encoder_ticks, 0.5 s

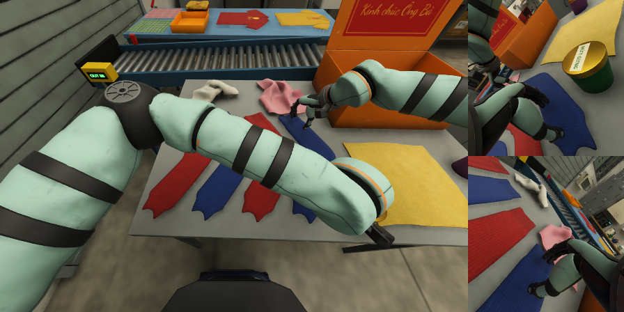R joints 103 74 -85 98 -114 52 -164, 650 -219 36, 0 0 -100, 91 41 0, 50, tips 13 8 105, 18 71 106, 3 71 105. L joints 117 11 -80 103 86 -97 121, 401 -195 37, -1 0 -100, -86 51 1, 50, tips 13 -8 105, 18 -71 106, 3 -71 105. Torso joints 100. Base. Head 0 36. Camera 254 -2 401, 57 0 -82, 0 -100 0
3216,2892,1078,3161,751,2644,186,50,13,8,105,18,71,106,3,71,105,3381,2176,1139,3221,3025,940,3420,50,13,-8,105,18,-71,106,3,-71,105,100,0,0,2048,2049,2453

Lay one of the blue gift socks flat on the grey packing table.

3212,2890,1079,3158,755,2640,181,50,13,8,105,18,71,106,3,71,105,3378,2172,1137,3218,3017,943,3423,50,13,-8,105,18,-71,106,3,-71,105,100,0,0,2048,2049,2453
